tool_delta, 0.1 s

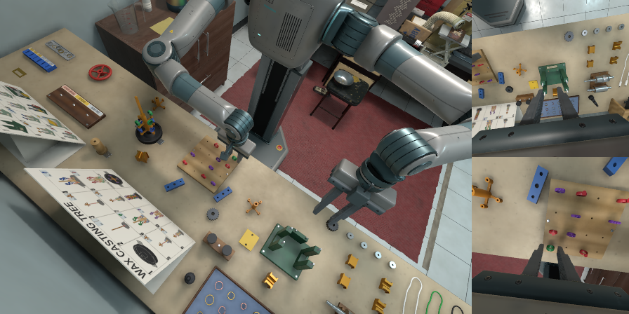R 96 798 422, 8 99 12, -81 0 58, 35. L 311 576 147, -15 97 -21, 81 0 -58, 35. Base. Camera 1696, 11 88 46, 99 -12 0

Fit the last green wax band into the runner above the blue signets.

R502500515500500500500 L500500500 B500500500
